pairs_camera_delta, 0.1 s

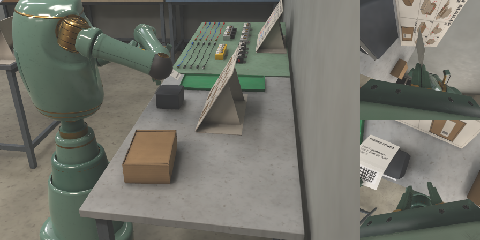R -102 -171 1741, 19 84 50, 38 41 -83, 37. L -101 -247 1849, 62 48 -63, 19 -86 -47, 0. Base. Camera 805, -4 -89 -45

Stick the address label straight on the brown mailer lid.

R: position x=+0 y=+0 z=-1 | L: position x=+0 y=+0 z=-1 rotation rx=+0.1 ry=+0.0 rz=+0.0 grip=+1 | base forward=-8 left=-13 turn_left=+0.3
